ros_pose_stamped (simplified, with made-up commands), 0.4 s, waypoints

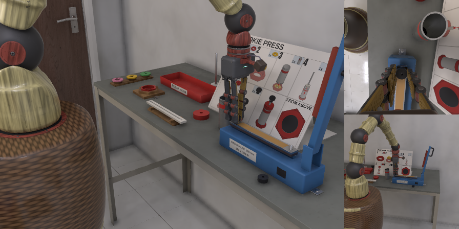R 593 -126 927, 0 0 -100, 98 18 0, 25. Base. Camera -62 -942 1385, 43 81 -40, 87 -49 -3
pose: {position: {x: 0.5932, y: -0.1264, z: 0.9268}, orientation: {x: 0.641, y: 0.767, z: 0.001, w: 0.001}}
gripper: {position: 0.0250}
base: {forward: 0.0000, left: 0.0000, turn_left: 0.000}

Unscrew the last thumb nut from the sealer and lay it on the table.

pose: {position: {x: 0.5930, y: -0.1262, z: 0.9271}, orientation: {x: 0.299, y: 0.954, z: 0.001, w: 0.002}}
gripper: {position: 0.0400}
base: {forward: 0.0005, left: 0.0003, turn_left: 0.000}
